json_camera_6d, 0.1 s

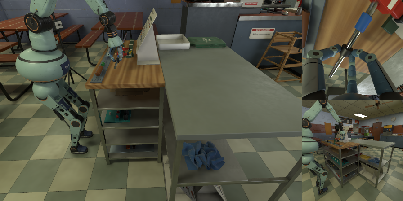R -210 -281 1149, 18 80 57, 98 -18 -5, 18, tips 0 -40 146, 7 1 147, -4 0 148. Base. Camera 1332, 0 -83 -56
{"arm": {"position": [-0.210, -0.281, 1.149], "rotation": [-0.060, -0.574, 0.817, 0.982, -0.180, -0.054], "gripper": 0.018, "thumb": [0.000, -0.040, 0.146], "index": [0.007, 0.001, 0.147], "middle": [-0.004, 0.000, 0.148]}, "base": [0.000, 0.000, 0.000]}

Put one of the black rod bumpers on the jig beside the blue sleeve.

{"arm": {"position": [-0.211, -0.295, 1.172], "rotation": [-0.060, -0.578, 0.814, 0.982, -0.180, -0.055], "gripper": 0.023, "thumb": [0.000, -0.030, 0.144], "index": [-0.010, -0.006, 0.137], "middle": [0.014, -0.007, 0.137]}, "base": [0.000, 0.000, 0.000]}
